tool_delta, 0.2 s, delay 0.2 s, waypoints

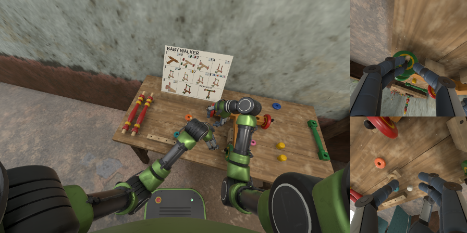R 208 680 412, -22 97 5, 67 19 -72, 38, tips 0 -28 146, 12 27 147, -12 27 147. L 210 720 286, 53 82 -22, 6 23 97, 15, tips 0 17 146, 12 -15 147, -12 -15 147. Base. Head 0 57. Camera 841, 0 84 54, 100 0 0

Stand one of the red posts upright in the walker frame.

R432381511498509481500t500500500i500500500m500500500 L546506468499470453499t500500500i500500500m500500500 B500499500
